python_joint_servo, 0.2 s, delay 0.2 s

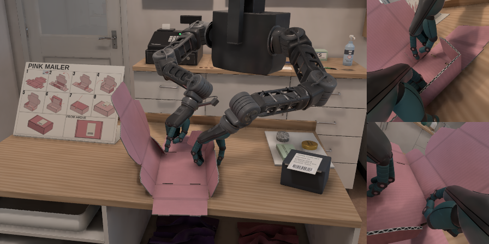R joints 73 -4 -86 64 32 -78 81, 625 119 27, 7 -1 -100, 99 -13 7, 0, tips 32 78 94, 30 110 121, 5 41 64, -10 38 59. L joints 59 44 -57 69 94 -66 -51, 638 269 18, -1 0 -100, -44 90 1, 41, tips 15 -19 125, 21 -74 126, 4 -76 126, -12 -75 122. Torso joints 323. Base. Camera 1523 909 547, -72 -61 -34, -65 76 0
right.servo_j([1.267, -0.070, -1.506, 1.121, 0.553, -1.369, 1.417])
right.gripper.move(0.000)
right.move_thumb(0.032, 0.078, 0.094)
right.move_index(0.030, 0.110, 0.121)
right.move_middle(0.005, 0.041, 0.064)
right.move_ring(-0.010, 0.038, 0.059)
left.servo_j([1.022, 0.768, -0.999, 1.213, 1.636, -1.152, -0.888])
left.gripper.move(0.041)
left.move_thumb(0.015, -0.019, 0.125)
left.move_index(0.021, -0.074, 0.126)
left.move_middle(0.004, -0.076, 0.126)
left.move_ring(-0.012, -0.075, 0.122)
torso.move(0.323)
base.move(0.000, 0.000, 0.000)

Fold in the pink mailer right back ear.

right.servo_j([1.259, 0.186, -1.530, 1.574, 0.564, -1.404, 1.404])
right.move_index(0.029, 0.111, 0.121)
right.move_middle(0.005, 0.040, 0.065)
left.servo_j([1.016, 0.768, -1.015, 1.216, 1.617, -1.153, -0.875])
left.gripper.move(0.042)
left.move_index(0.021, -0.076, 0.126)
left.move_middle(0.004, -0.076, 0.127)
left.move_ring(-0.012, -0.075, 0.121)
torso.move(0.321)
base.move(0.000, 0.000, 0.001)
